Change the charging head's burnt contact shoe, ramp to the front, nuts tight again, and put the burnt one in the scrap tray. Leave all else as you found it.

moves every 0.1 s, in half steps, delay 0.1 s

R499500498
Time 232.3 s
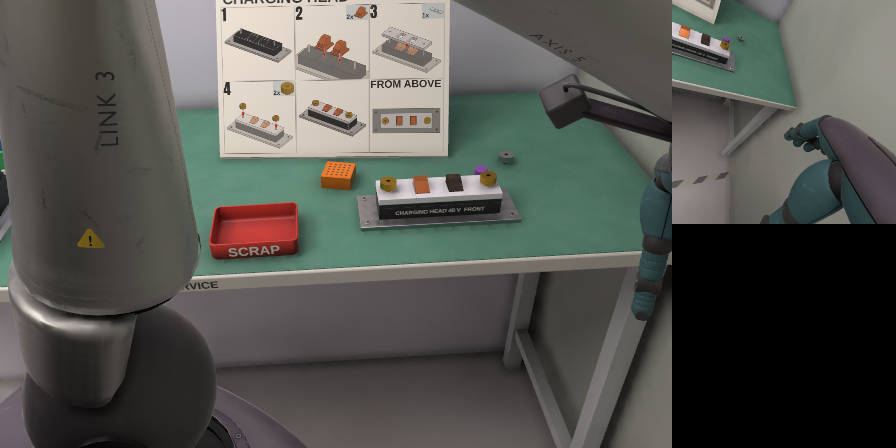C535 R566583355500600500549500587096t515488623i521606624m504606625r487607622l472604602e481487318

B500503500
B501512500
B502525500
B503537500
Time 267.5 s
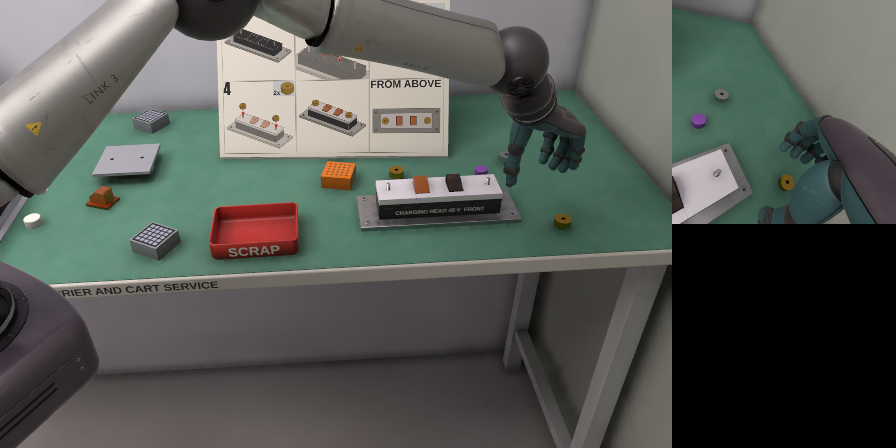C535 R565614447496600507575498567065t515507624i522587625m503587625r487587622l473588609e469533400

R360508537497382492500
R368524535498388494500
R397546526499412498500
R431562516500440500500
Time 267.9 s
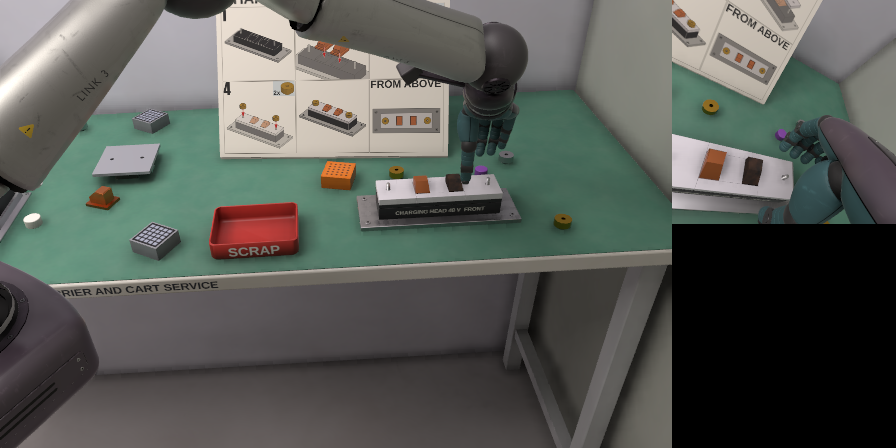C535 R547614452497600502529498596065t515507624i522587625m503587625r487587622l473588610e468527395

R462566507
R484556502
R491536499
hold
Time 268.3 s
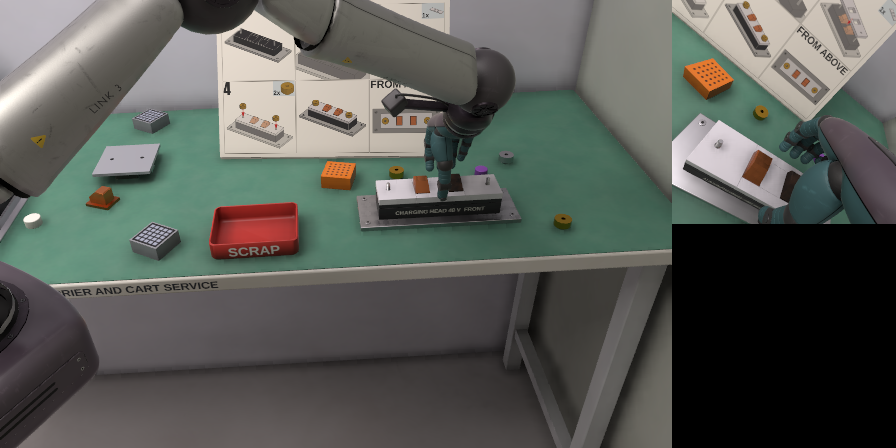C535 R536624455497600501496499600065t515507624i522587625m503587625r487587622l473588610e471531395

R497506499
hold
hold
hold
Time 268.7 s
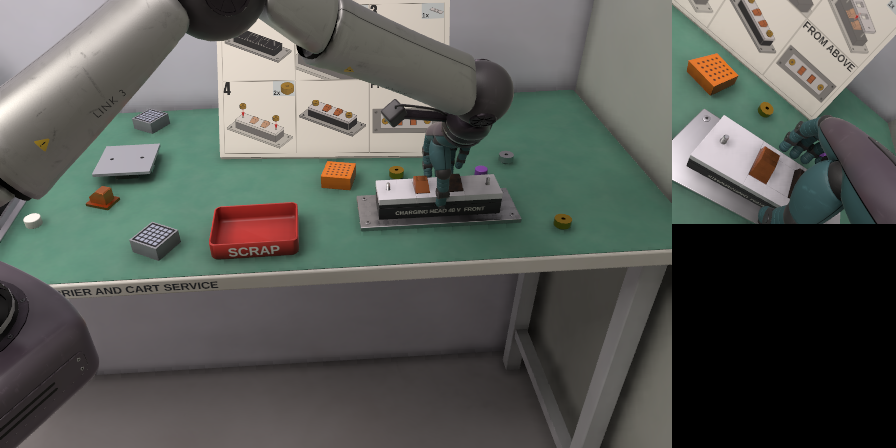C535 R536626455497600501495499600065t515507624i522587625m503587625r487587622l473588610e472532395

Rt500506500i499495500m501495500r500495500l500498500
Rl500498500
Ri500495500m500495500r500495500l500499499
Rt500504500i500495500m500495500r500495500l499502499
Rt500504500i500495500m500495500r500495500l499503498
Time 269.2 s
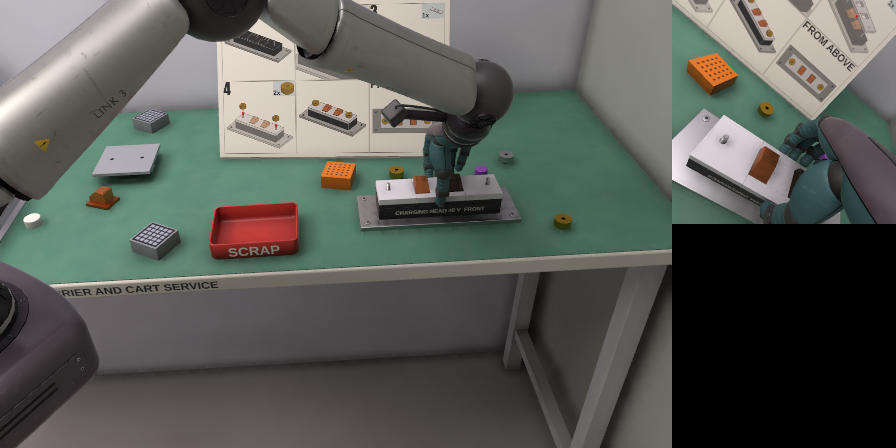C535 R536626455497600501495499600054t515512624i521581625m504581626r487581622l474583611e472533395

Rt500501500i500499500m500499500r501500500l499500498
Rt500508500i500498500r500499500l499496498
Rt501515498i500494499m500498499
Rt501518497i500492499m500496498r500498499
Rt501517498m500495499r500497499l500499500
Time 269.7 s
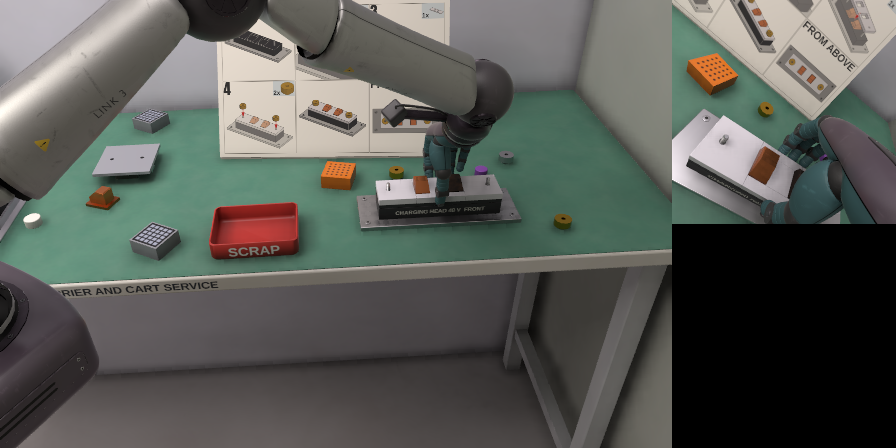C535 R536626455497600501495499600052t515513624i521580625m504581626r487581622l473579609e472533395

R497494499t501517498i500489499m500493499l500498500
R497488499
R497480499
R497470499
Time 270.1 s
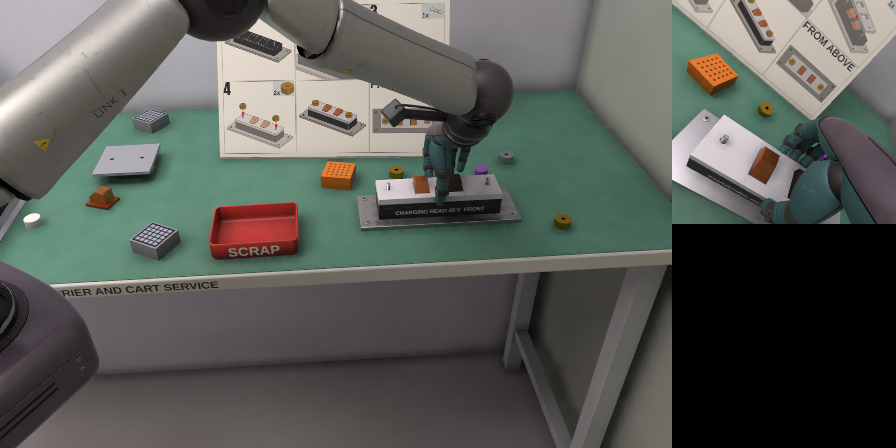C535 R536626455497600501495499600051t515514624i521580625m504580625r487581621l473577609e472532395

R496456499
R492440501
R469432507
R432434518e445432507
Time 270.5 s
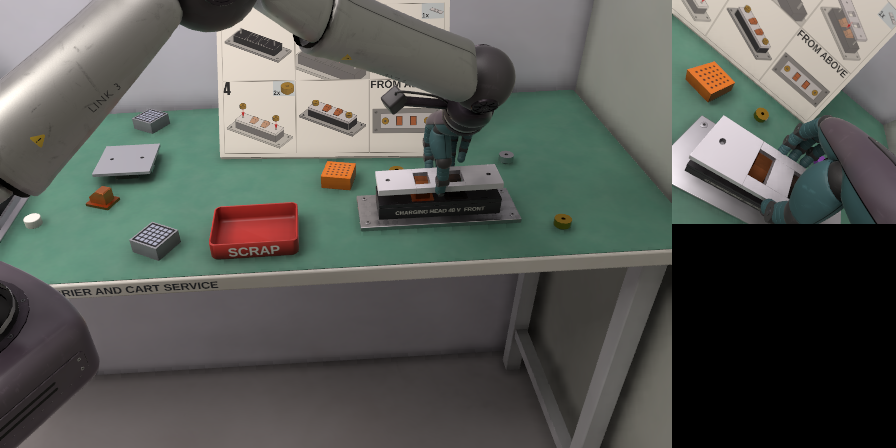C535 R535621455497600501495499600051t515514624i521580625m504580625r487580621l473577609e470529395

R396446529e427420509
R367464537e419418510
R355482539e417426504
R348492540t500518497e418434504
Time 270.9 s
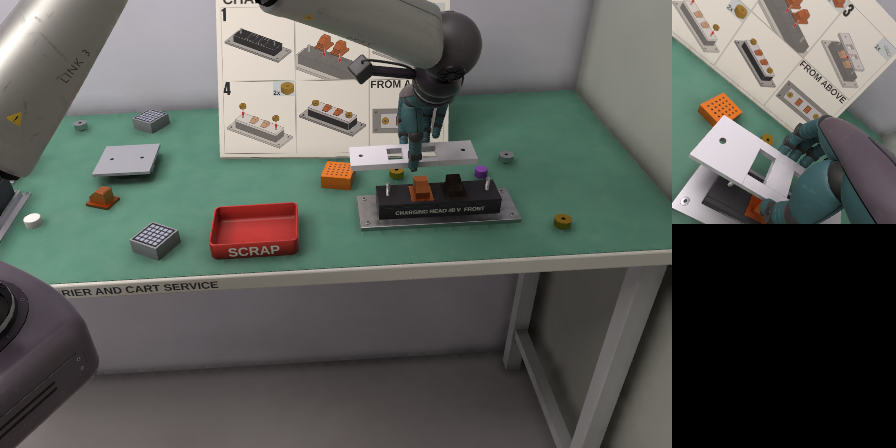C535 R523612459497600501496498600051t516514624i521580625m504580625r487580621l473577609e461518395

R347496540
R345496543
R345498543
R347498540
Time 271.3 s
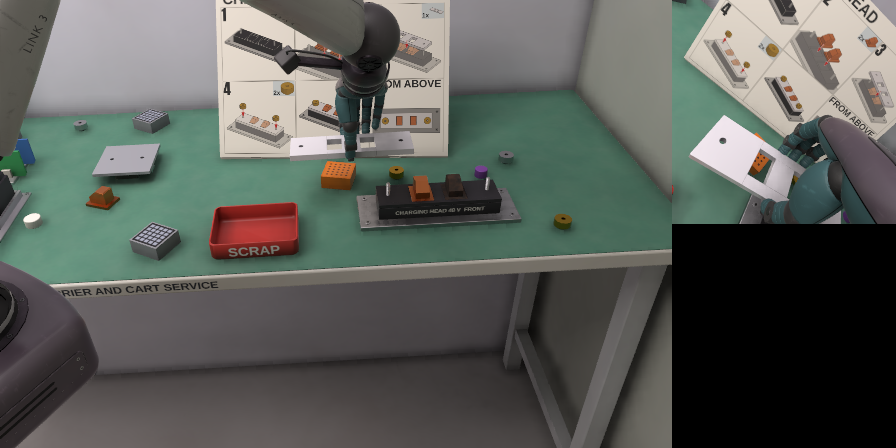C535 R499611466497600501496499600051t516514624i521580625m504580625r487580621l473577609e448508395

R347504540
R350514539
R362540537e464492517
R386574530e497514529
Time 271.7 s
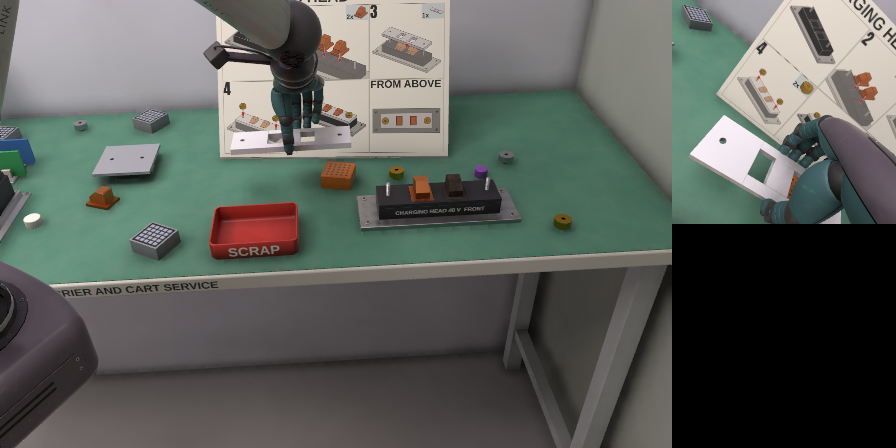C535 R475612473497600501496499600051t516514624i521580625m504580625r487580621l473577609e438502395

R416600522e532536535
R449610512e560550532
R475596502e568552522
R489572498t499518497e560546513
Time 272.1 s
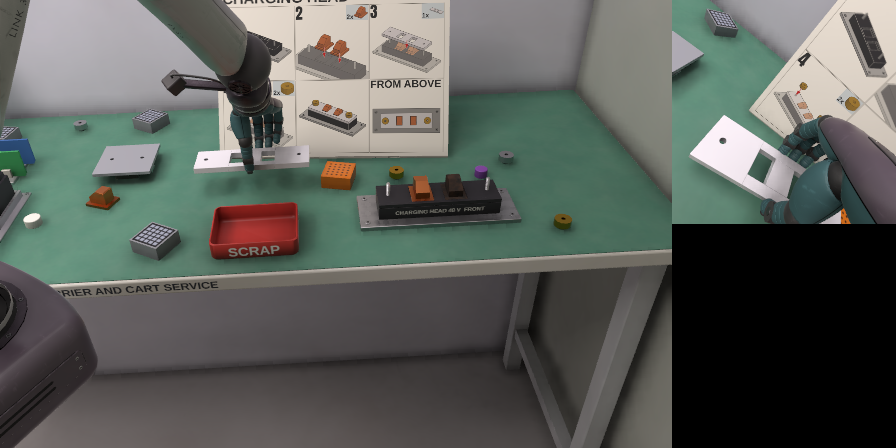C535 R460625477497600501495499600051t516514624i521580625m504580625r487580621l473577609e440506400

R495546498e543532506
Re525518504
R499510498
hold
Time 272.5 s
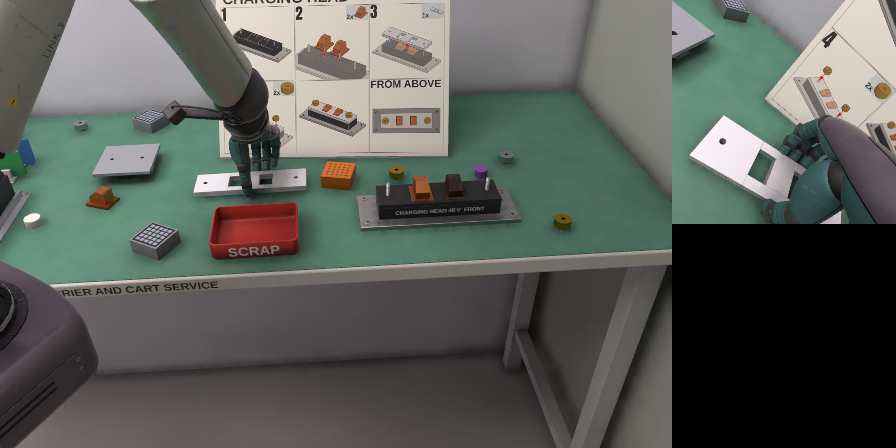C535 R459634477497600501495499600051t515514624i521580625m504580625r487580621l473577609e448512401

hold
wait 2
Rt500509499i500495500m500497500r500499500
R499500498502498499500t500499500i500499500m500499500r500499500
Rt500498500i500502500m500502500r500502500l500502500
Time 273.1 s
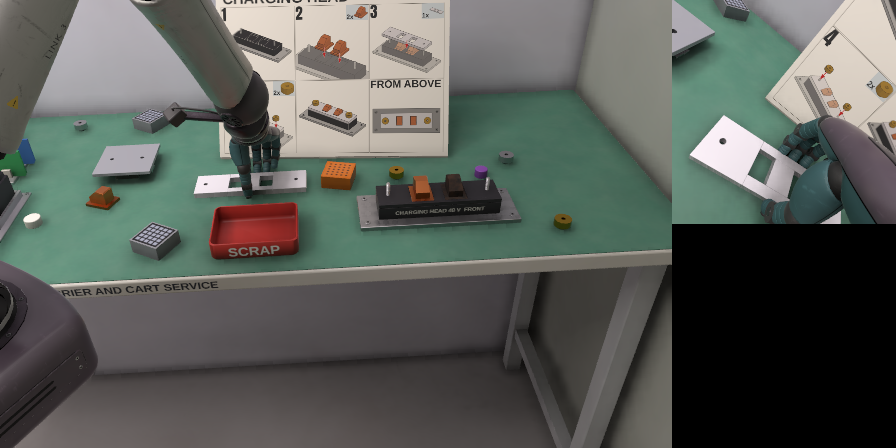C535 R459635477497600501495499600052t515513624i521580625m504580625r487581621l473577609e448512401

R499498498500500500500t500496500i500504500m500505500r500505500l500505500
R501490497t500492500i500508500m500508500r500508500l500512500
R501478497m500506500r500505500l501508501
R499460498t500496500i500503500m500502500
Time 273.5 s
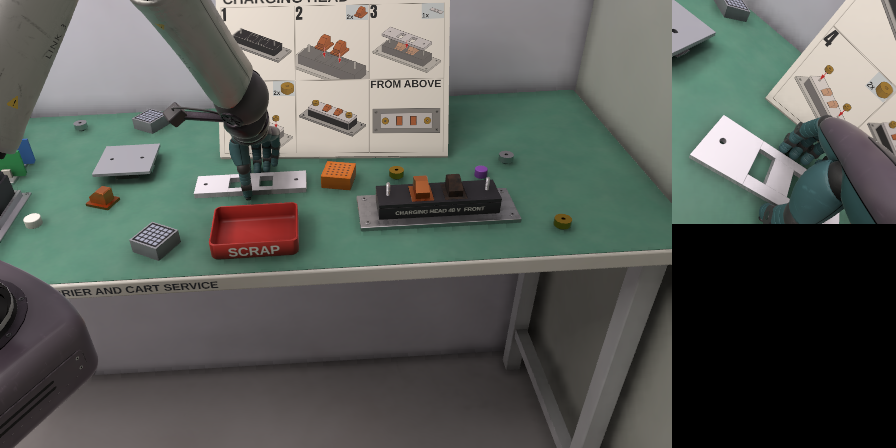C535 R459635477497600501495499600064t515507624i521586626m504587625r487587621l472586609e448512401

R499448498l500502500
R499456496t500501500
R499472498
hold
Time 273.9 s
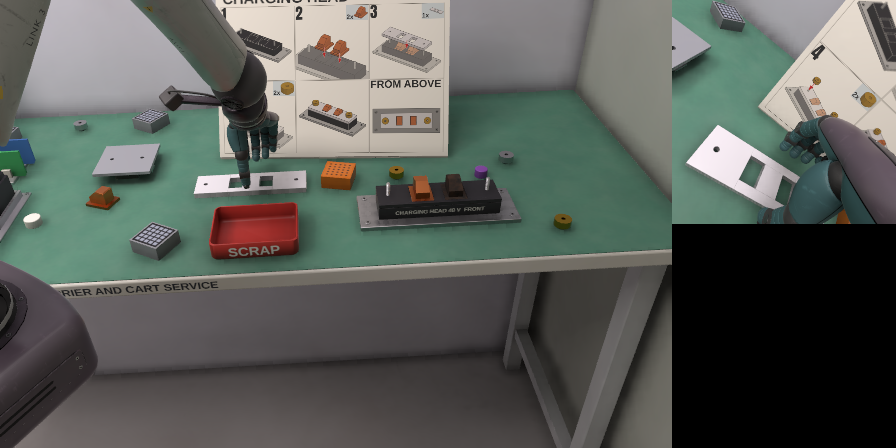C535 R459628477497600501495499600067t515506624i521588625m504587625r487587621l473588609e443507400

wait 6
R501500497
hold
hold
R501474497t500512500i500488500m500488500r500488500l500491500
R507450495500504500500
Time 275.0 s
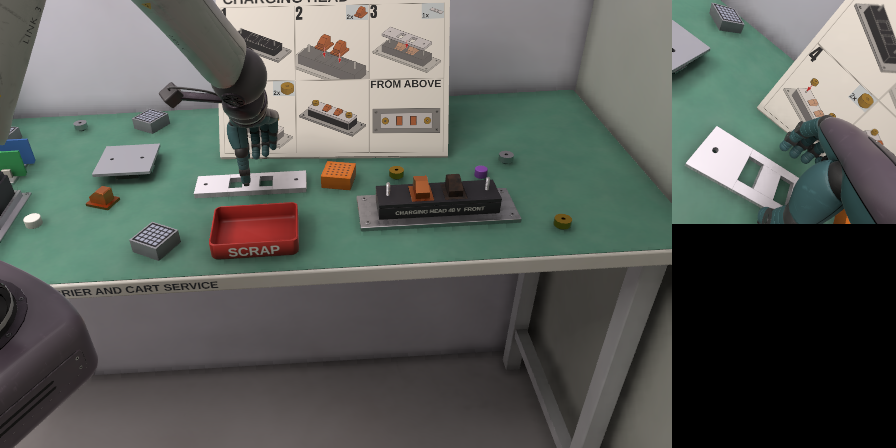C535 R459628477497600501495499600067t515506624i521588625m504587625r487587621l473588609e442507400

R534426488501518502500t500511500i500489500m500488500r500488500l500491499
R565418481501536502500t500510500i500494500r500495500l500492499
R602434472501556504500i500494500m500494500r500495500l500496500
R628456467504568505500t500503500i500494500m500495500r500496500l500495500e476490494
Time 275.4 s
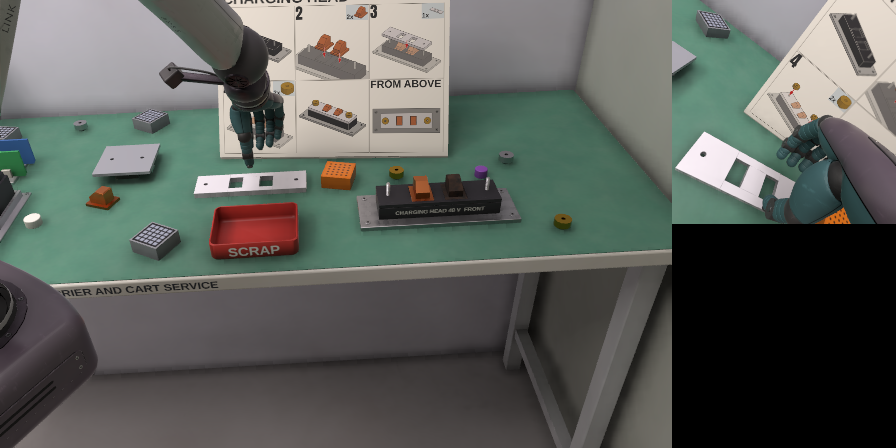C535 R463619476497600501503499600039t515519625i521574626m504573626r487574621l473576609e436502397

R643478461504576505500i500498500m500499500e491504510
R652488460504580505500t500506499i500496499m500498499
R653494458503582503500t499500500i500499500m500499500
R653496458503582503500t500506499i500496499m500497499
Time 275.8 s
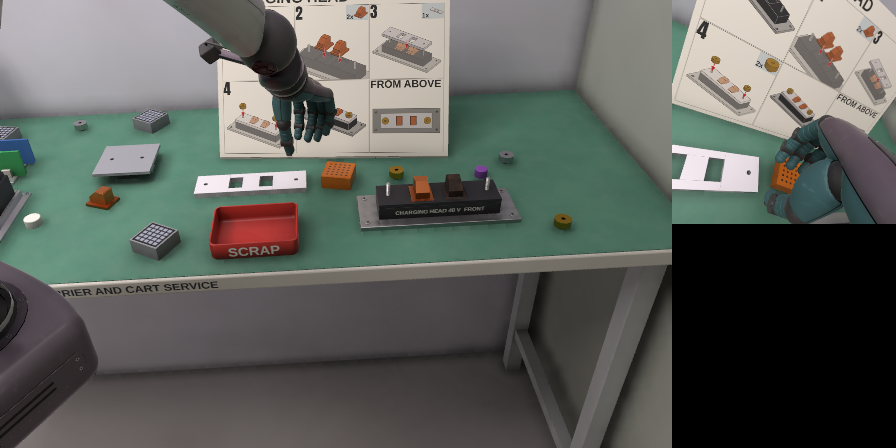C535 R484613471495600504540498592030t515524624i521569625m504570625r487570621l473572609e433501397

R653500458505582502500t500499500i500501500m500500501
R651500459504582501500m500501500
R652500460504584501500m500501500
R652498460504584501500
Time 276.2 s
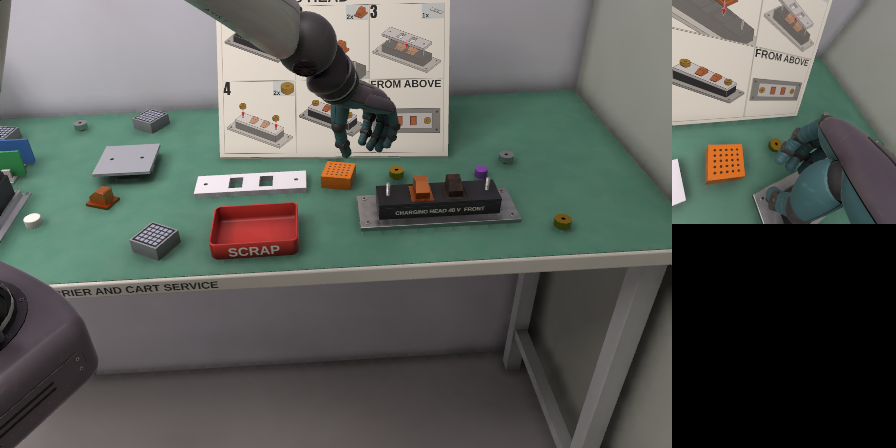C535 R508613465495600509576498565027t515526624i521568625m504569626r487570621l473571609e433507406

R650502461504582499500e487618617
R644510463504578499500e499636611
R617530471503564497500e511632590
R584548478501548497500
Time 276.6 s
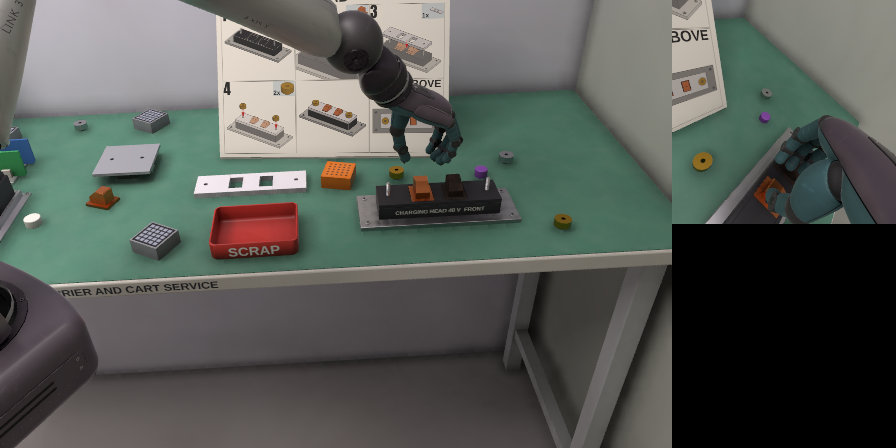C535 R532614459499599512596498526029t515525624i521569625m504569625r487570621l473571609e431522422

R548556487501528497500
R524550491
R509534495
hold
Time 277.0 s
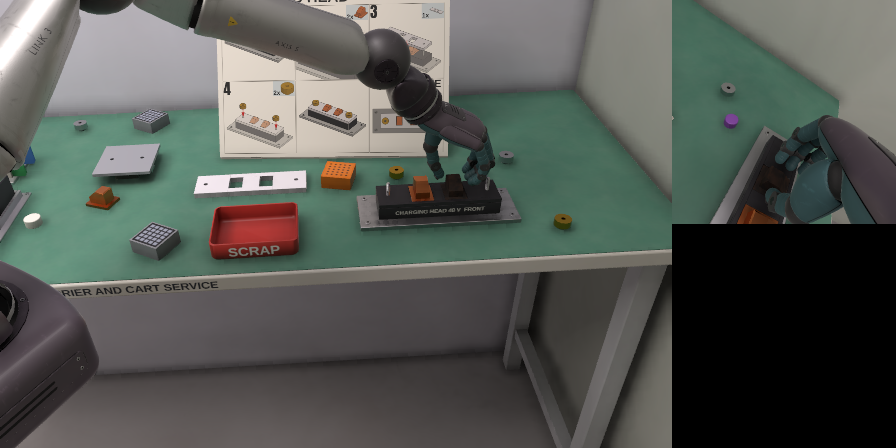C535 R542622457502599513600497506029t515525624i521569625m504569625r487570621l473571609e434537430

R499508496500502500500
hold
R499500498
hold
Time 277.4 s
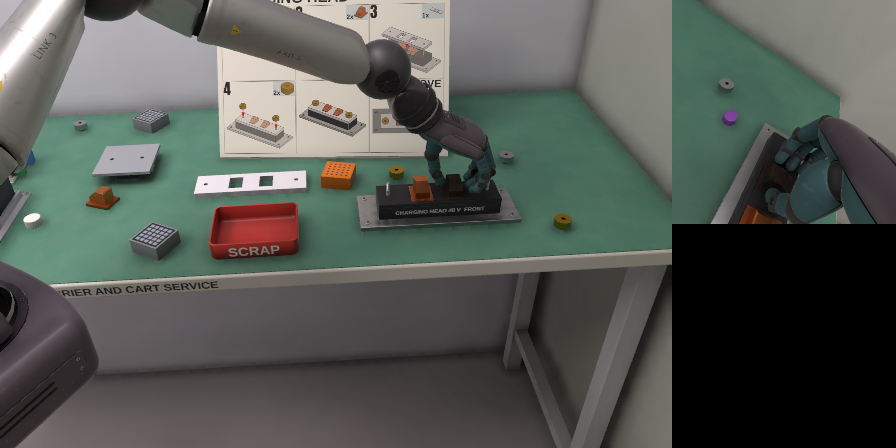C535 R543624457503599513600497505029t515525624i521569625m504569625r487570621l473571609e434538431

Rt500504500i500496500m500495500r500495500l500495500
R499500498
Rt500504500i500496500m500495500r500495500l500495500
Rt500504500i500496500m500495500r500495500l500495500
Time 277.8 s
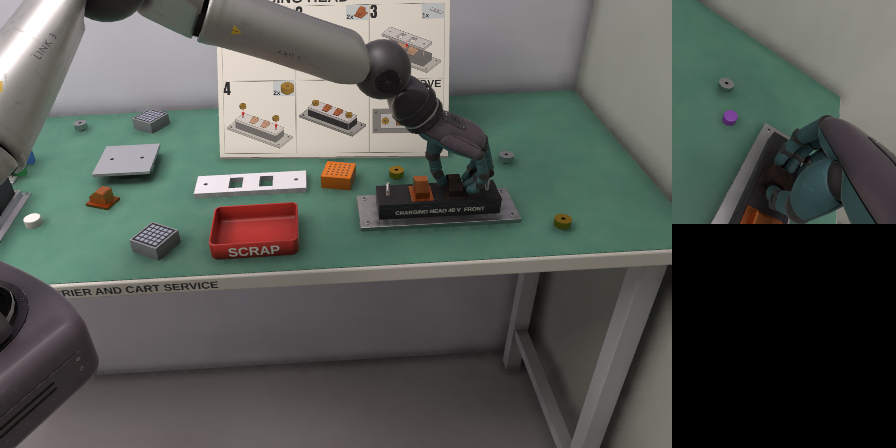C535 R543624457503599513600497505022t515528624i521565625m504564625r487565621l473567609e434538431

R497500499t500499500i500496500m500495500r500495500l500495500
Rt500498500i500496500m500501500r500495500l500495500
Rt500504499i500499500m500499499r500496500
Rt501510498i500497499m500497499
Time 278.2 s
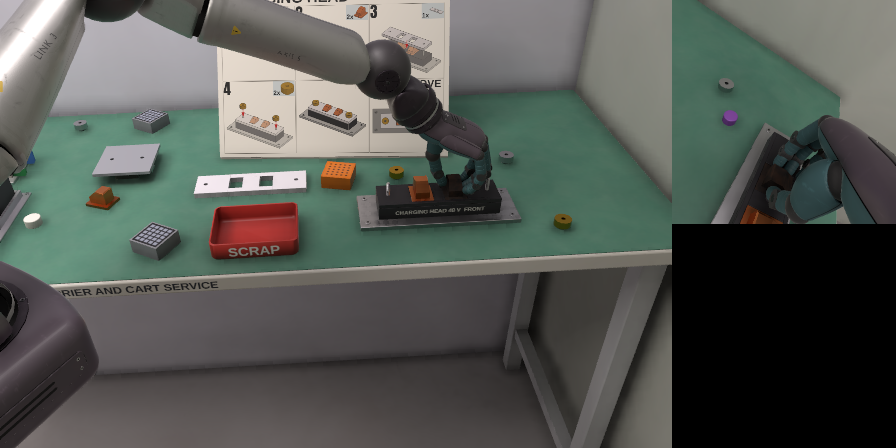C535 R543624457503599513600497505021t515527624i521563626m504563626r487560622l473561609e434538431

Rt501515496i499494497m500495498
Ri499493497
Ri499492498m501494498r500499500l500499500
R499496498i500492498
R501492497
R499480498
